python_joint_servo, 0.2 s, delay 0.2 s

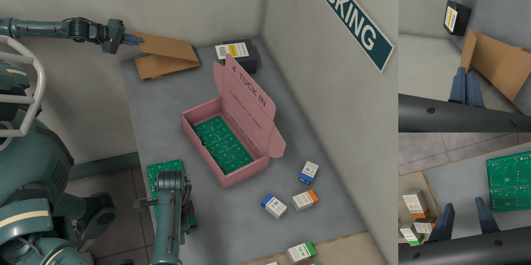R joints 102 57 -104 125 91 -92 76, 361 -243 834, -2 -15 -99, 15 98 -15, 35. L joints 90 102 -96 121 54 -27 127, 478 445 909, 88 -5 -46, -46 3 -89, 2. Torso joints 261. Base. Camera 256 -652 1821, 23 56 -80, 92 -39 -1
right.servo_j([1.789, 0.996, -1.808, 2.188, 1.595, -1.608, 1.325])
right.gripper.move(0.035)
left.servo_j([1.573, 1.778, -1.678, 2.116, 0.948, -0.476, 2.216])
left.gripper.move(0.002)
torso.move(0.261)
base.move(0.000, 0.000, 0.000)

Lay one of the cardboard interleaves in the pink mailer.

right.servo_j([1.788, 0.996, -1.809, 2.187, 1.594, -1.607, 1.325])
left.servo_j([1.645, 1.774, -1.649, 2.180, 1.747, -0.485, 1.360])
left.gripper.move(0.000)
